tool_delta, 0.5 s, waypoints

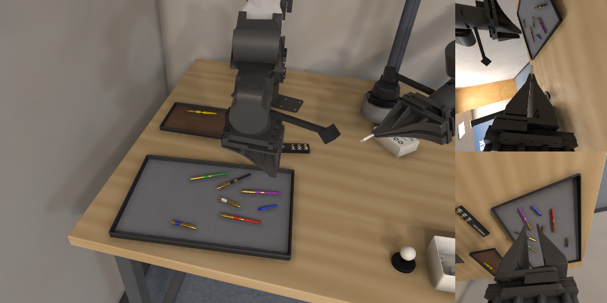R 86 494 538, 0 100 0, -30 1 -95, 22. L 289 454 599, -79 43 -44, 42 90 12, 3. Camera 1398, 0 64 77, 100 0 0

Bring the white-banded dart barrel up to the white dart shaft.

R429526548501479523500 L500500500500500500497
